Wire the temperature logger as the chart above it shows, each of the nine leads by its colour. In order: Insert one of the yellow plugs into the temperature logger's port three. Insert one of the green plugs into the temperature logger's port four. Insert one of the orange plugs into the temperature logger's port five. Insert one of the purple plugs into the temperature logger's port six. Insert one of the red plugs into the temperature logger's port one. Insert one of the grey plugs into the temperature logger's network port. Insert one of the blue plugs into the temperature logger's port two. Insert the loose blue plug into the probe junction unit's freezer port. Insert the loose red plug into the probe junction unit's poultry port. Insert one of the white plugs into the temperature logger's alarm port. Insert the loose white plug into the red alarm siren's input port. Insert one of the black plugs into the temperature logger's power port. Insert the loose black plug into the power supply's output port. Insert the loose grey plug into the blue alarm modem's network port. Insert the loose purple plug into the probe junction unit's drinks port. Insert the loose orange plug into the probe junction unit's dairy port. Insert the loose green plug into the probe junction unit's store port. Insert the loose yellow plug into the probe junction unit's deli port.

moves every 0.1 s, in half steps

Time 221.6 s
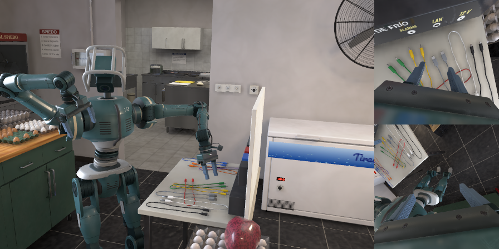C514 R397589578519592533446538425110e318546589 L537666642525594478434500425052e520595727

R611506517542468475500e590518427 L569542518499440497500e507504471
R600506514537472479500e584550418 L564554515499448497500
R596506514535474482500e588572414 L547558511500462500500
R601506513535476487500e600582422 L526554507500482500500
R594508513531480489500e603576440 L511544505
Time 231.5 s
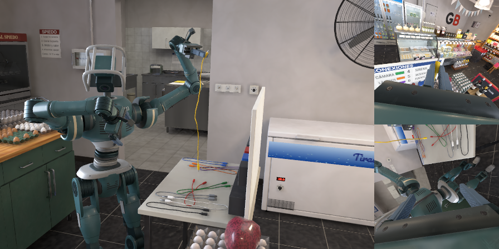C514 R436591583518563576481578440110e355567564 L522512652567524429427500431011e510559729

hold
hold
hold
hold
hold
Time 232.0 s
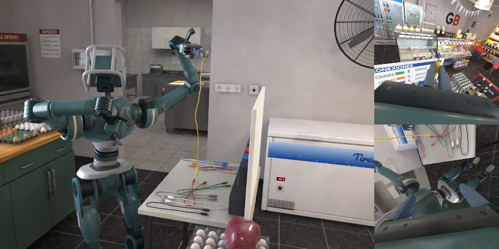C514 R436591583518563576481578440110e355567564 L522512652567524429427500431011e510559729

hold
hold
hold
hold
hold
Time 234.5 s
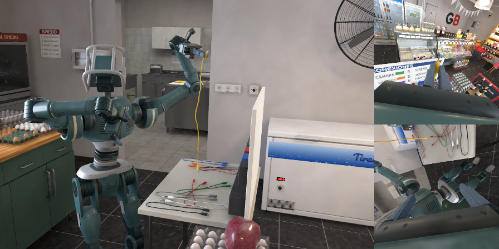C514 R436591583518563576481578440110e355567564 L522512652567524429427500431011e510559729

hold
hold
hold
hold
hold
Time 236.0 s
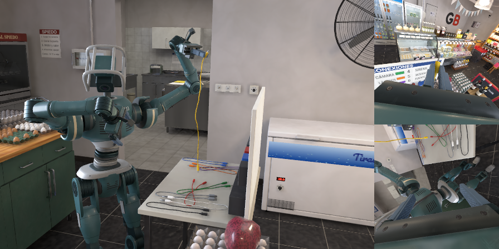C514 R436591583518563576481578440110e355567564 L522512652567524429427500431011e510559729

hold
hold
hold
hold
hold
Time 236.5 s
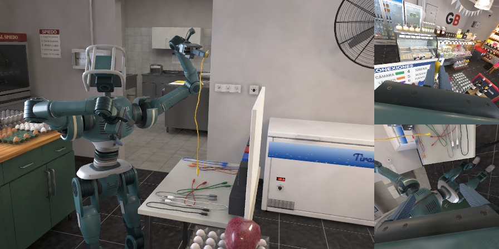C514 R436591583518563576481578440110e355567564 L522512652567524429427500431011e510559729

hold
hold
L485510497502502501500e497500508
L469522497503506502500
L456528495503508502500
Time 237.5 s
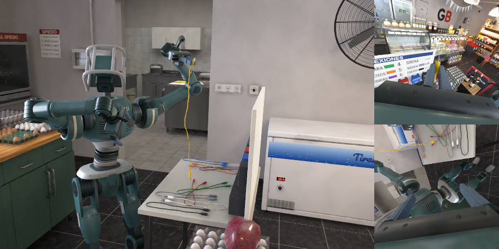C514 R436591583518563576481578440110e355567564 L505522650558524422420500441011e510562733

L448528495493516496500
L449528498493516496500
L448530500493516496500
L450534504493516496500e497522527
L463546514495520497500
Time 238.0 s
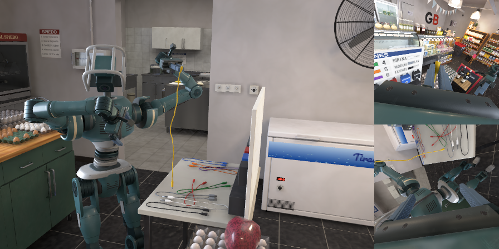C514 R436591583518563576481578440110e355567564 L491531650547516413412500453011e511567737

L478562531496524500500
L506580554503526502500
L530592572508526503500
L535606579519522507500
L527616579533514512500
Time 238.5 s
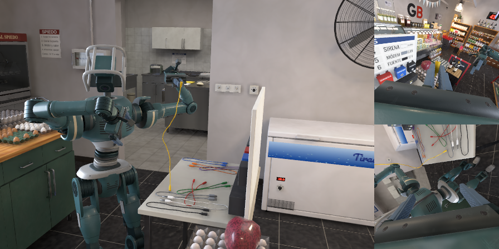C514 R436591584518563576481578440110e355567564 L494553665526521406404500473011e503598759

L523624572549508513500
L523630565558504513500
L527634565566500516500
L532632568567496517500
L540628571562486518500e473508516
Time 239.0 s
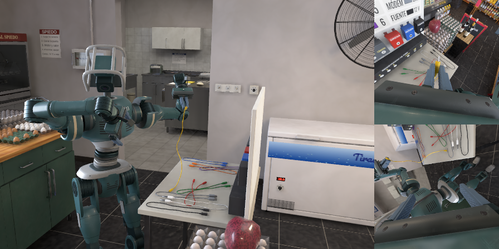C514 R436591583518563576481578440110e355567564 L500584681519563425403500476011e491609768

L546622572555474519500e463510524
L551618576547466516500e439496539
L556610576538460515500e428484546
L561608575527454513500
L570606569518452509500
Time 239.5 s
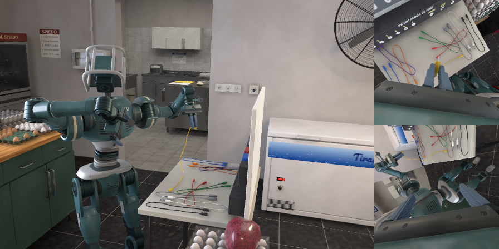C514 R436591583518563576481578440110e355567564 L515619702520592467415499447011e476609777

L578602560508450505500e456500517
L585602552502448501500e470502509
L589600543501448498500e494500501
L594598532499450497500e519496493
L596600521499454497500e536496488
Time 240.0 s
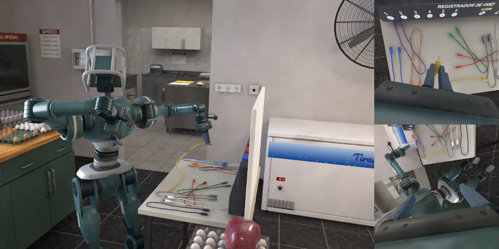C514 R436591583518563576481578440110e355567564 L537646716528594482448499415011e471608779

L599600516499456497500
L601598510499466497500
L600594503499478497500
L603584495499488497500
L606568487
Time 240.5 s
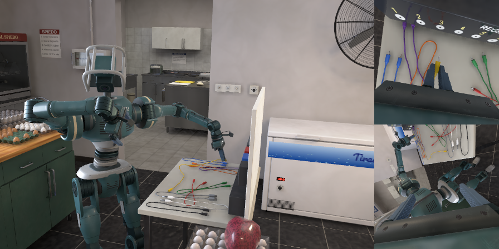C514 R436591583518563576481578440110e355567564 L563672718531594491472500404011e489604771

L590542482
L566520483
L537504486498500496500
L517500492
hold
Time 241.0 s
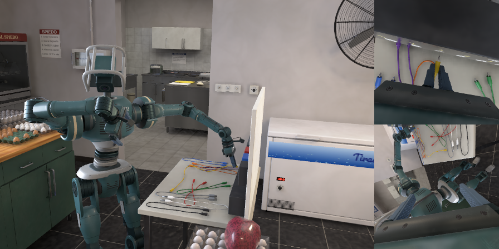C514 R436591583518563576481578440110e355567564 L577679716533594490472500404011e501601761

L504500498
hold
hold
hold
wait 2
L498498499
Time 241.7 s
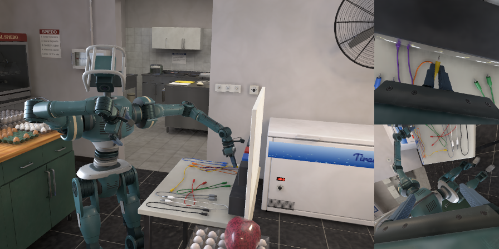C514 R436591583518563576481578440110e355567564 L578679715533594490472500404011e501601761

hold
L500498500
hold
hold
hold
L504500500
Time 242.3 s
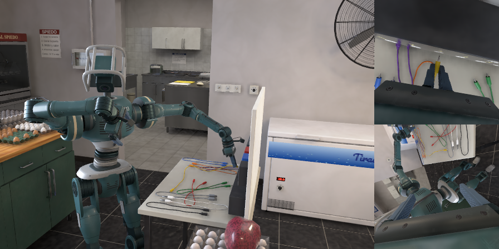C514 R436591583518563576481578440110e355567564 L578678715533594490472500404011e501601761

L508500503
L511500502502500501500
L512500500
L511500498
L511500498
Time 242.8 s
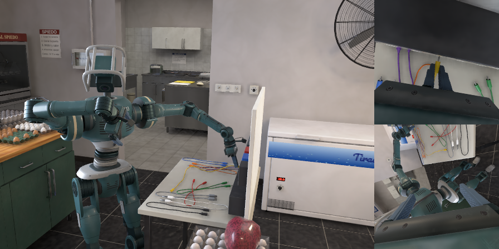C514 R436591583518563576481578440110e355567564 L580678715532594491472500404011e503600759

L514498497
L515498495499500497500
L518498495499500494500
L518498495
L520496494497500493500
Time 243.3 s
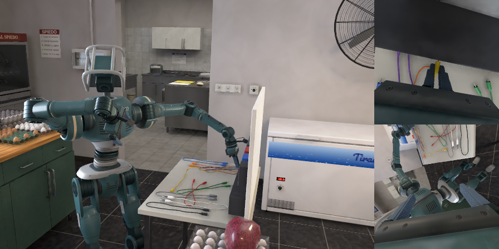C514 R435591583518563576481578440110e355567564 L582678715532594491472500404011e505599757

L523496494
L529496492497498491500
L531496492
L526496493
L522496495
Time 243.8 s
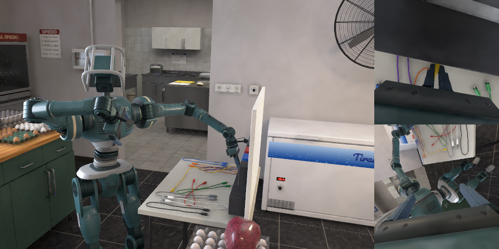C514 R435591583518563576481578440110e355567564 L583679714533594490472500404011e506599756

L517496496499500494500
L511496498
L507496497499500497500
L503496499500500500500
hold
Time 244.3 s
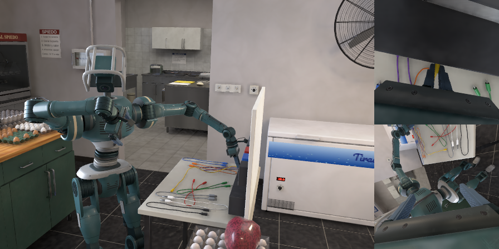C514 R436591583518563576481578440110e355567564 L583678715532594491472500404011e505599756

hold
L500500500500500500500
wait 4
L500500500500500500512
hold
hold
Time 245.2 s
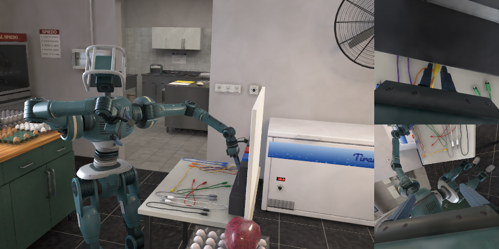C514 R436591583518563576481578440110e355567564 L583678715532594491472500404023e505599756

hold
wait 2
L488480497
L472460489499498497500
L445454467499486497500
L423464443500474500500
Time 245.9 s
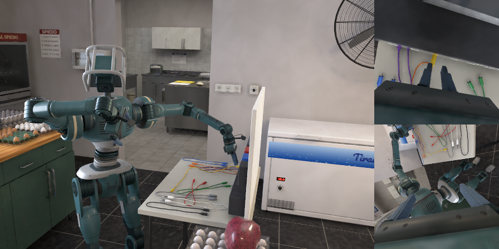C514 R436591584518563576481578440110e355567564 L577672711534594491476500403023e501600761

L416482420502466501500
L424496404500460500500
L448506388500458500500
L474516381500458500500
L494536384500464500500e573476378
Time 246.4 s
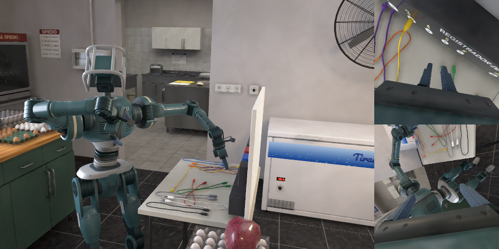C514 R436591583518563576481578440110e355567564 L560671685534594504510500401023e511597748

L504554401500474500500e558486376
L507558438500486500500e536498411
Re500504500 L503550473e515516455
L500530496498498499500
L500512500
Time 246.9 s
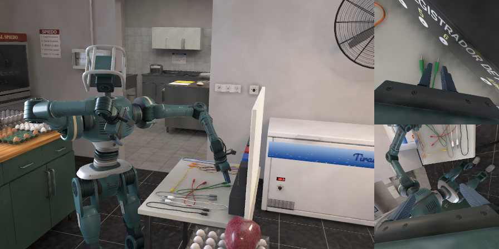C514 R436591583518563576481578440110e355567564 L561684671534594508523500403023e520597729

L501502498
hold
hold
hold
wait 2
L498504499
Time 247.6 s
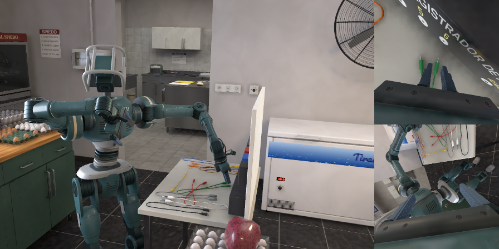C514 R436591583518563576481578440110e355567564 L561684670534594508523500403023e520597729

L497508498
L495512497
L495512497501498503500
L498510499
L500510500500500500500
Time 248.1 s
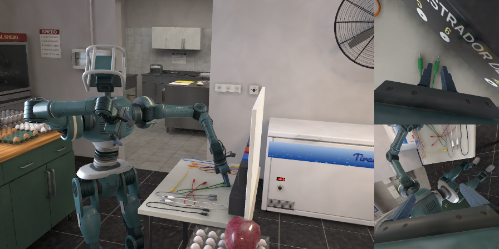C514 R436591583518563576481578440110e355567564 L560687670533594508524500403023e520598727

L500512500
L500512500
L500512500
L500512500
L500510500
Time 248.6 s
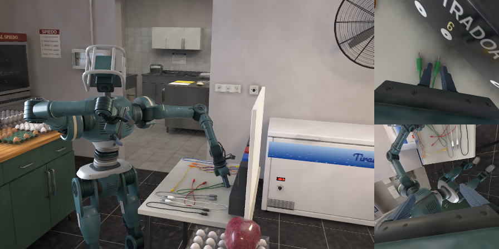C514 R436591583518563576481578440110e355567564 L560690670533594508524500403023e520599726

L500510500
L500500500
hold
hold
hold
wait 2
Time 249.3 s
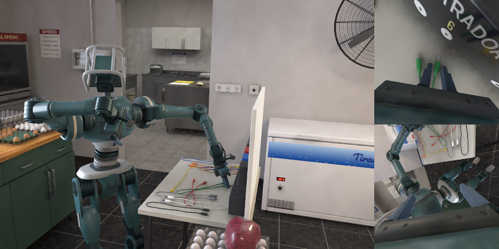C514 R436591583518563576481578440110e355567564 L560690670533594508524500403023e520599726

L500500500500500500477
hold
hold
hold
hold
hold
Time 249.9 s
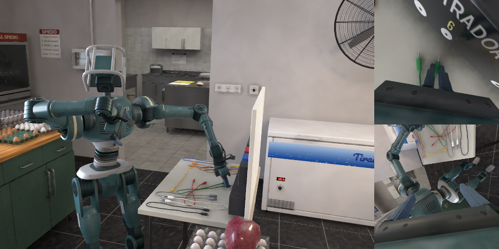C514 R436591583518563576481578440110e355567564 L560690670533594508524500403011e520599726

L498478499
L495454497500502500500
L488420490500512500500
L478396479502524501500
L465380466502538501500
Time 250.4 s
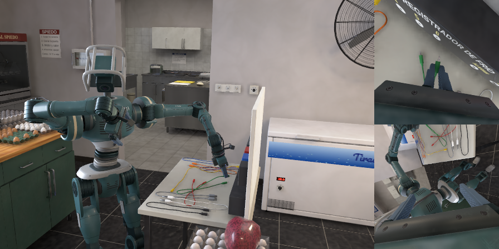C514 R436591583518563576481578440110e355567564 L556671667534594504511500401011e519595732

L453380458499548502500
L442380453499558502500e488478526
L436384452500562500500e492472512
L434382451500564500500e496472502
L438382453501562503500e499476497
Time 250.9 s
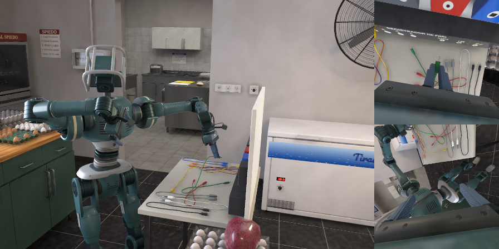C514 R436591583518563576481578440110e355567564 L540639655531594486458500409011e516589738

L443378459501558503500
L452374464500552500500
L461366472497540498500
L470364481494526494500
L480360487487514487500e496458488
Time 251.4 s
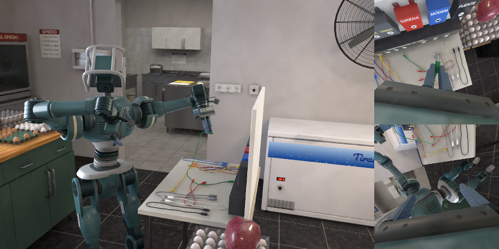C514 R436591583518563576481578440110e355567564 L529604647527592472428500430011e517581734

L487360494481504481500e492458495
L494356498475500477500e490464501
L497360501471498472500e490470505
L499366502471500472500
L498380503473500475500
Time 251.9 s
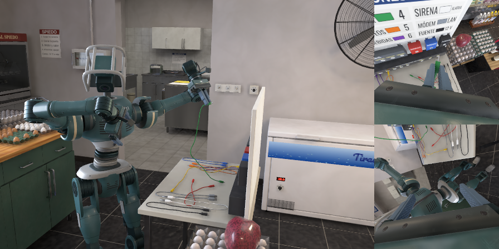C514 R436591583518563576481578440110e355567564 L527571647544577454428500431011e514572734

L499402502478500479500
L499426502483500482500
L499438502485500486500
L499444502486500489500
L499446502489500488500e492482502
